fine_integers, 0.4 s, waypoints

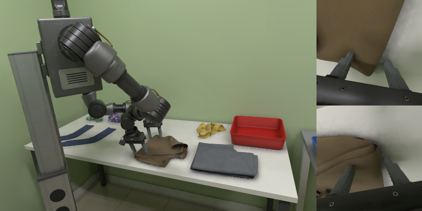R 323 24 32, 27 8 -96, -63 77 -11, 64. L 477 144 29, 7 -8 -99, -63 77 -11, 64. Base. Camera -41 -1026 636, 41 86 -30, 89 -45 -8
32301,2439,3182,-9820,26815,-265,6419,47733,14383,2934,-10524,29181,-1564,6401,0,0,0

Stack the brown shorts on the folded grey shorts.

32281,2373,1842,-9827,26809,-214,6321,47715,14339,1569,-10511,29147,-1586,6333,0,0,2
